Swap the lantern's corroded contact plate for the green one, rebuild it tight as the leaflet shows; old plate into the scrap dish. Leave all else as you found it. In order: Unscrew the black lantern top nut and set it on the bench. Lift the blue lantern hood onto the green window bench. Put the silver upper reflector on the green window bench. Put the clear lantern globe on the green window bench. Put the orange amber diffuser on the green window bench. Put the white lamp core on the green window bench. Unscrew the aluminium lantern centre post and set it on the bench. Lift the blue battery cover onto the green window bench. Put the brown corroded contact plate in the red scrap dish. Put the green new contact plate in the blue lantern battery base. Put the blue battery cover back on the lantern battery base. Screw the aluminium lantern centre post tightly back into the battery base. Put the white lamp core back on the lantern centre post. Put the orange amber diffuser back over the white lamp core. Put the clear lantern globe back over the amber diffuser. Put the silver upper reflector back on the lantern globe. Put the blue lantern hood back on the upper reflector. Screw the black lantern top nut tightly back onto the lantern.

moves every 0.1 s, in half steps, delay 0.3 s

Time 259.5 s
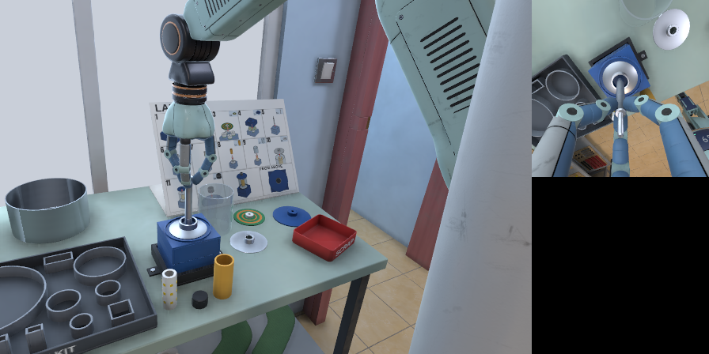C525 R470574406500600500588500453008t500488646i511506646m490506646e527475353

R500498498500382500500t500516491i478488485m521488486
R500498500498384500500t500518489i476487482m523487483
R500498500498380500500t500519488i475486481m524486482
R500498500500382502500
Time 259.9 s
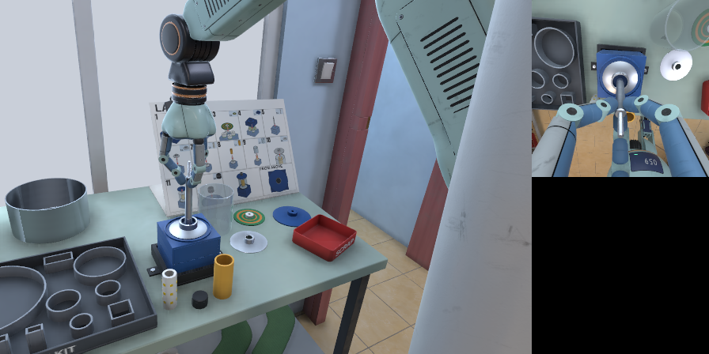C525 R470574406501600500596499529008t500488646i511506646m490506646e527474352

R502498498500382502500
R502498500500382500500
R500498500498382500500
R500498500498382500500
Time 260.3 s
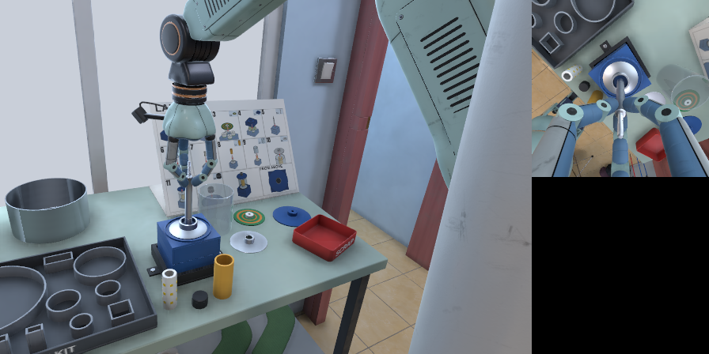C525 R470574406500600500536500593008t500489645i510506646m490506646e527474352

R500498500500384500500
R500498498500384500500
R500498500500382500500
R500498500500380500500
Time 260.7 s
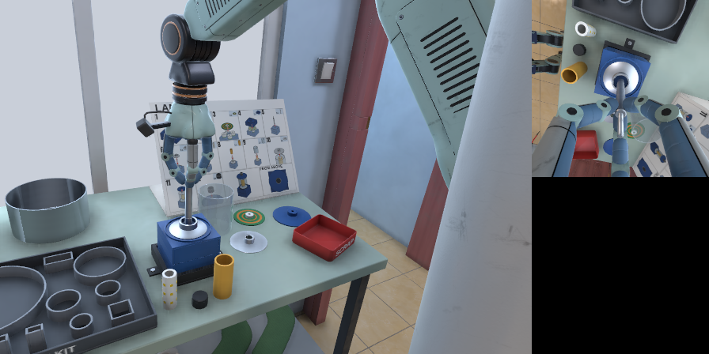C525 R470574406500600500441500581008t500489645i510506646m490506646e527474353

R500498500500382500500
R500498500498380500500
R500498500498382500500
R500498498500382500500
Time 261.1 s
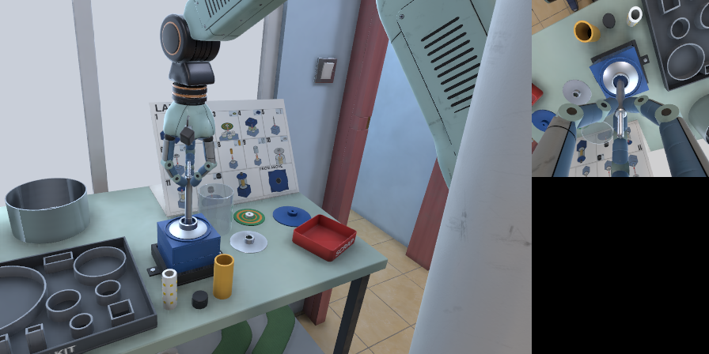C525 R470574406500600500401500515008t500489645i510506646m490506646e527474352

R500498498500382500500
R500498498500380500500
R500498500500382500500t500519489i475487482m525487482
R500498500500384500500
